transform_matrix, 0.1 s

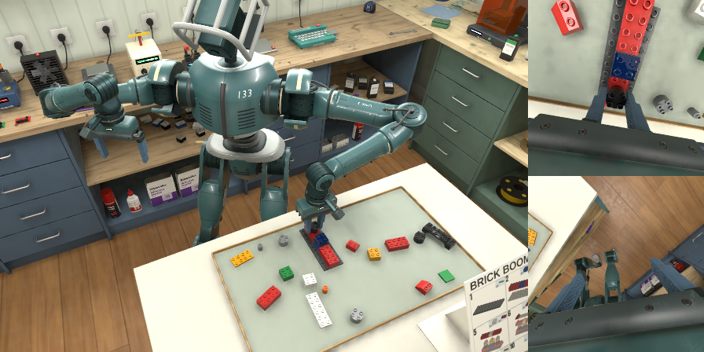R 345 -234 286, 0 0 -100, 0 -100 0, 110. L 311 302 50, 0 0 -100, 55 -83 0, 30. Base. Camera 1065 306 958, -71 -15 -68, -18 98 -2
right matrix: 1.000 0.000 0.001 0.345 0.000 -1.000 0.000 -0.234 0.001 0.000 -1.000 0.286; gripper: 0.110
left matrix: 0.834 0.551 0.000 0.311 0.551 -0.834 -0.005 0.302 -0.002 0.004 -1.000 0.050; gripper: 0.030
base: 0.000 0.000 0.000

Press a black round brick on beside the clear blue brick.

right matrix: 1.000 0.000 0.000 0.345 0.000 -1.000 0.000 -0.234 0.000 0.000 -1.000 0.286
left matrix: 0.834 0.552 0.000 0.311 0.552 -0.834 -0.005 0.302 -0.003 0.004 -1.000 0.039; gripper: 0.022
